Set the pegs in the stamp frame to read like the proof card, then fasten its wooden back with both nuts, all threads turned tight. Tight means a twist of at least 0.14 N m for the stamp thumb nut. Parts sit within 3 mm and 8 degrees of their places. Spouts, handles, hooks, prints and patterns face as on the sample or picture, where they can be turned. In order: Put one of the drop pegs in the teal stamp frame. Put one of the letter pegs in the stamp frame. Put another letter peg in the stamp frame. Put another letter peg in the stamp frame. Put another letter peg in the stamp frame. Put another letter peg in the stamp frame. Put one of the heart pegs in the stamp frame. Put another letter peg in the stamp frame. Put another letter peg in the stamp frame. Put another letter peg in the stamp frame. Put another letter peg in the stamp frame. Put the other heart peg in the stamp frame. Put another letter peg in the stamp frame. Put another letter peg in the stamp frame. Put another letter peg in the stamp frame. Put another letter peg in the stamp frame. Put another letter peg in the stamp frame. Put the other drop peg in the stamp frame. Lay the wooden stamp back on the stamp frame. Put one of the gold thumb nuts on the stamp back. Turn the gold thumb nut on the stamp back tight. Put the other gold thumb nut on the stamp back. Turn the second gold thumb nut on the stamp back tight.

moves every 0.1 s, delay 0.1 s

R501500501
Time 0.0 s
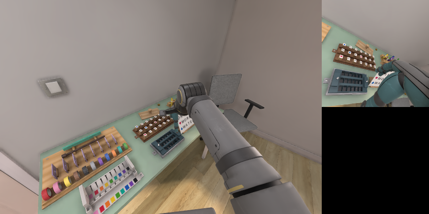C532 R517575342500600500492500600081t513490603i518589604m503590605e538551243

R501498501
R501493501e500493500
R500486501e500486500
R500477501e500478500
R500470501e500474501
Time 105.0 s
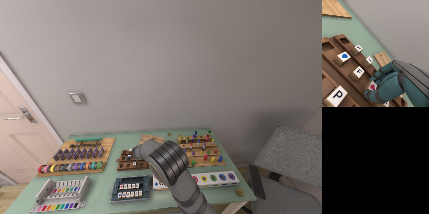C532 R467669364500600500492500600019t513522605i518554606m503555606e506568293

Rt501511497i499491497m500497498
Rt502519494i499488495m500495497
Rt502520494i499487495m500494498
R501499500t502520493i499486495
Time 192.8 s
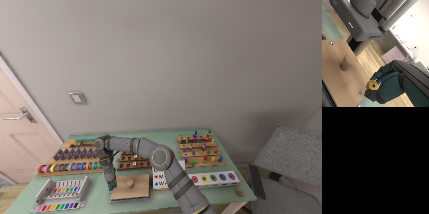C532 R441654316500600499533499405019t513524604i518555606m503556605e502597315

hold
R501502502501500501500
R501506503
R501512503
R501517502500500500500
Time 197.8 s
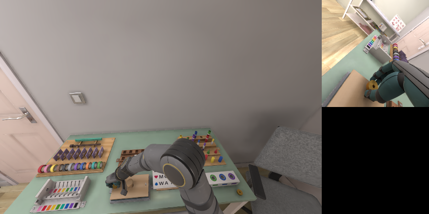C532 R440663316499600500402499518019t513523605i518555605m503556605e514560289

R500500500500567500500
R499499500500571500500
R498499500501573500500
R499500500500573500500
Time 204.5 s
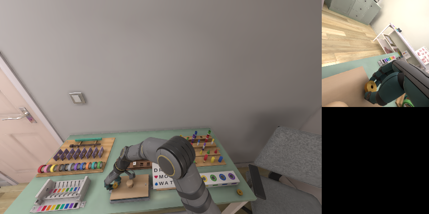C532 R439663316500600500407500464020t511520604i518553605m503552605e511567297

R501499501500576500500
R501499501500575500500e493487466
R501499501501574500500
R501499500501574500500
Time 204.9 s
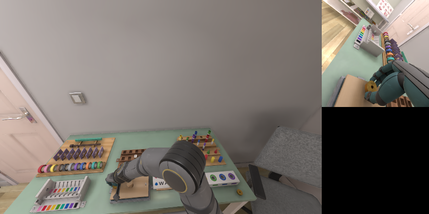C532 R439663317499600499415500553020t511520604i518553605m503552605e512559284

R502499500500575499500
R501499499500575500500
R501499499500576500500
R501499498500576499500
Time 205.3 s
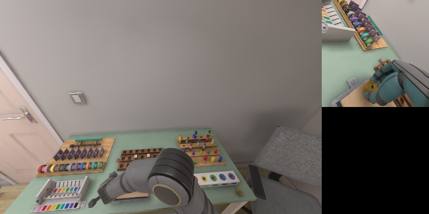C532 R440663318499600500482500598020t511521604i518554605m503552605e504563282

R500499498500576499500
R500499498500576499500e459539506
R500499498500576500500
R500500498500576500500
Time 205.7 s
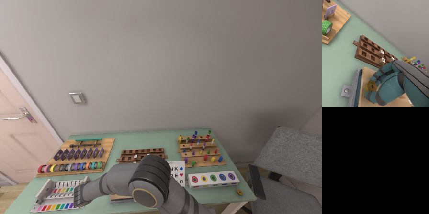C532 R440663317500600500561500580020t512521604i518554605m503553605e492574284

R500500498500573500500
R500499499499555500500
hold
R500499500500513500500
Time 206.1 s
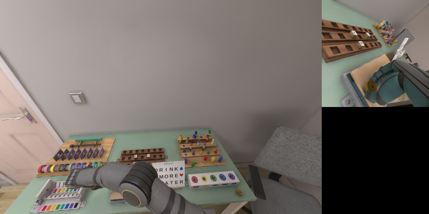C532 R440664317500600500597500525020t512522604i518555605m503553605e485586288

hold
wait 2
Rt501507498i500494498m500497499
Rt500501500i500499500m500499500
R501499500500497500500t500499500i500501500m500501500
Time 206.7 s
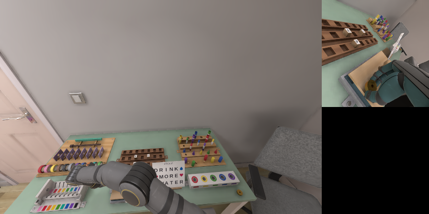C532 R440664317500600500598500522021t512522604i518556605m503553605e485587289

R501499500500494500500t500498500i500501500m500502500
R501499500500485500500t500498500i500502500m500502500
R501499501500474500500t500497500i500502500m500503500
R501499501500457500500t500495500i500505500m500507500
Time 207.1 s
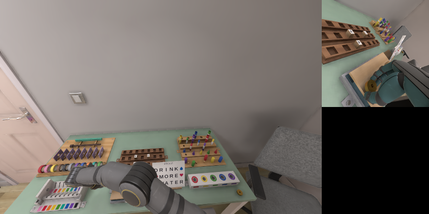C532 R440663317500600500594500534025t512519604i518558606m503556605e486585288

R500500501500442500500t500497500
R500499501500431500500
R500499500500425500500
R501499500500424500500
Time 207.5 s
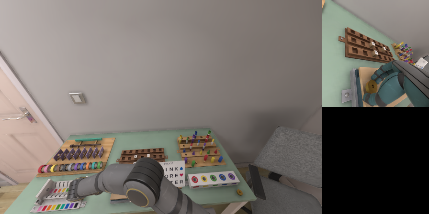C532 R440664317500600500552500585033t512516604i518563606m503562605e493573285

R501499499500423500500
R501500499500424500500
R501500498500424500500
R501500498500424500500e533481497
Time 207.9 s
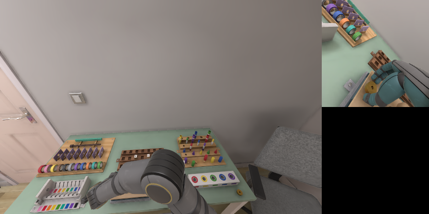C532 R439663317499600501482499598034t512516604i518563606m503562605e503564284

R501500498500424500500
R501500498500423500500
R502500499499423499500
R503500500499424499500e506509527
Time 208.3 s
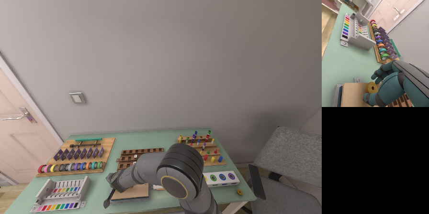C532 R439663317500600501410499543034t512516604i518563606m503562605e513560286

R503499500499424500500
R502499501499424500500
R502499502499424501500
R502500503500424500500
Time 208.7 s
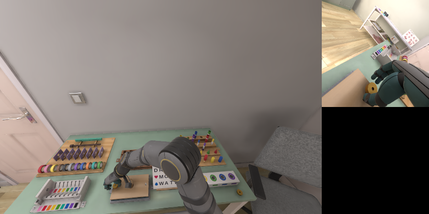C532 R439663316500600500404500472034t512516604i518563606m503562605e513563293

R503501503500424500500e471541527
R502500503500424500500
R502500502500424499500
R502500501500424499500
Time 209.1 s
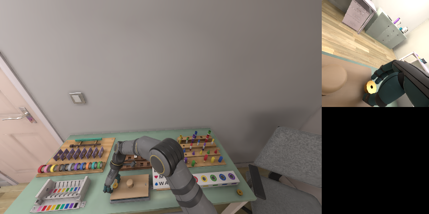C532 R439663316499600501466500406034t512516604i518563606m503562605e502578303

R503500500500428499500
R503500500500448499500
R502499500500470499500
hold
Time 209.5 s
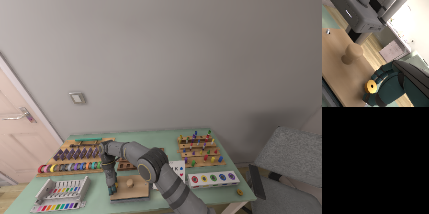C532 R440663316500600500527500404034t512516604i518563606m503562605e494589304

hold
hold
hold
R500500500499501500500t500505500i499494500m500495500
R500500500500503500500
